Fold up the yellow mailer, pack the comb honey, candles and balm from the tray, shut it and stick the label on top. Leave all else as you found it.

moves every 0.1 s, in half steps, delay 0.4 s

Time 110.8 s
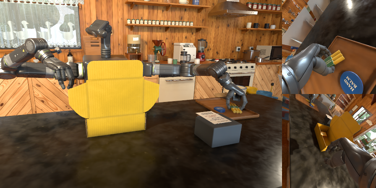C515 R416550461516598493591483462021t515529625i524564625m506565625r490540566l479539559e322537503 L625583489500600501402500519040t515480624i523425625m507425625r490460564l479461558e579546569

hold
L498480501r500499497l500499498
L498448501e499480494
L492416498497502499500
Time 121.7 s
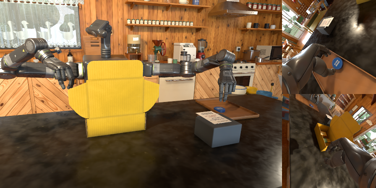C515 R416550461516598493591483462021t515529625i524564625m506565625r490540566l479539559e322537504 L604568484500600499525500597054t515488624i524419625m506418625r490459566l478461559e580545571

L497538502500472500500
L498542501500482500500
L498540501
L498528501
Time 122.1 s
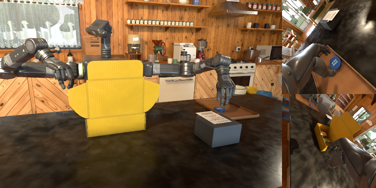C515 R416549461516598493591483462021t515529625i524564625m506565625r490540566l479539559e322537504 L604574484500600500505500600067t515494624i524412625m506413625r490459566l478461559e580547576

Le499496507
hold
Lm500499501
hold
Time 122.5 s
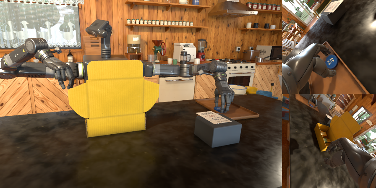C515 R416550461516598493591483462021t515529625i524564625m506565625r490540566l479539559e322537504 L604583484500600500495500600067t515494624i524412625m506413625r490459566l478461559e580548580

Lt500493500i500506500m500505500
Lt500487500i500511500m500511500
Lt500488500i500512500m500512500
Lt500498500i500501500m500501500
Lt501494500i500501500m500499500r500500499l501500499
